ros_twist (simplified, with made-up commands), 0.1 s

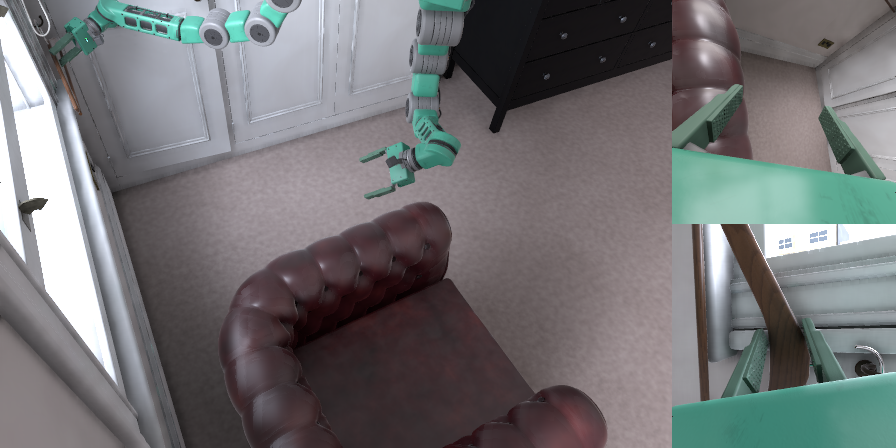R 330 -903 508, 95 -25 -20, 22 6 97, 45. L 374 172 452, 17 -76 -62, -84 -44 30, 104. Base. Camera 1425 418 1661, -57 -18 -80, -35 94 4

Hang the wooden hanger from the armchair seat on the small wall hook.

right_twist: {linear: {x: 0.001, y: -0.005, z: -0.040}, angular: {x: -0.07, y: -0.03, z: 0.02}}
right_gripper: {position: 0.036}
left_twist: {linear: {x: 0.000, y: 0.000, z: 0.000}, angular: {x: 0.00, y: 0.00, z: 0.00}}
left_gripper: {position: 0.104}
cmd_vel: {linear: {x: 0.000, y: 0.000}, angular: {z: 0.00}}
